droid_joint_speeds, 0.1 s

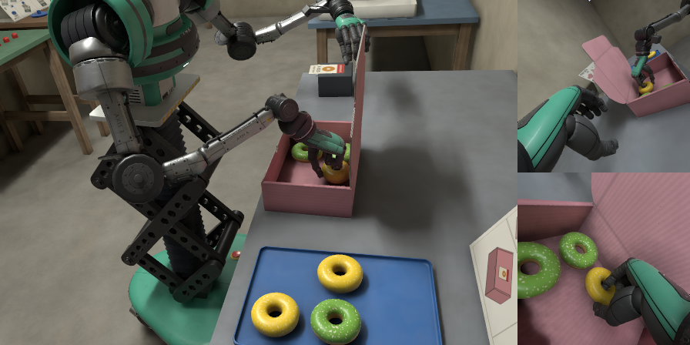R joints 20 31 -38 112 21 -69 21, 456 -84 827, 0 -2 -100, 91 42 -1, 10, tips 15 30 124, 16 64 125, 7 45 62, -10 43 56, -22 42 51. L joints 18 34 10 94 96 -87 -64, 476 258 983, 18 -47 -86, -29 81 -50, 50, tips 15 -14 124, 21 -79 125, 4 -79 126, -13 -80 122, -28 -82 109. Torso joints 294. Base. Camera 571 -962 1442, -26 78 -56, 96 25 -10

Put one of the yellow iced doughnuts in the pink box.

[0.01, -0.01, 0.00, -0.03, 0.00, 0.01, -0.01, 1.00, 0.000, 0.000, 0.000, 0.000, 0.000, 0.000, 0.000, 0.000, 0.000, 0.000, 0.000, 0.000, 0.000, 0.000, 0.000, 0.00, 0.00, 0.00, -0.01, 0.00, 0.00, 0.00, 0.48, 0.000, 0.000, 0.000, 0.000, 0.000, 0.000, 0.000, 0.000, 0.000, 0.000, 0.000, 0.000, 0.000, 0.000, 0.000, 0.000, 0.000, 0.000, 0.00]
